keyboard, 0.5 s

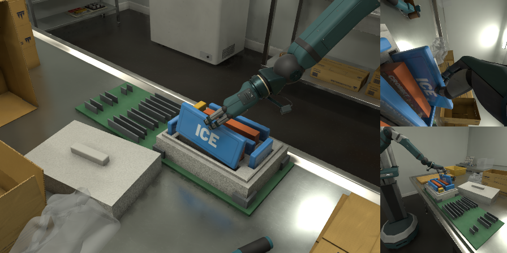R 76 558 760, -59 77 25, -61 -22 -76, 13, tips 16 32 124, 22 59 126, 5 60 125. Base. Camera 745, 1 60 80, 100 -2 0

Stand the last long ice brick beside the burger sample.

> d3 f5 s2 x13
